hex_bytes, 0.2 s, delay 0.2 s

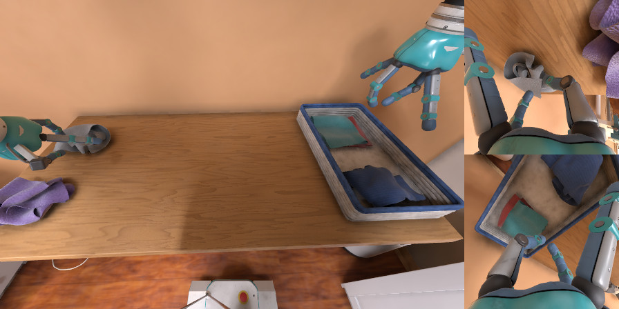R 328 189 321, -5 100 1, -100 -5 -3, 11, tips 0 -1 119, 98 0 106, 0 23 123, -98 0 107. L -423 291 285, -7 84 54, 14 54 -83, 28, tips 0 12 123, 98 0 107, 0 -29 123, -99 0 106. Base. Head 0 48. Camera 354, 0 74 67, 100 0 0

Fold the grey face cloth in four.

800800800800800800E9F80080080080080080080080080080080080079980D8418717EE7FBC84800800800800800800800800800800800800800800800800800
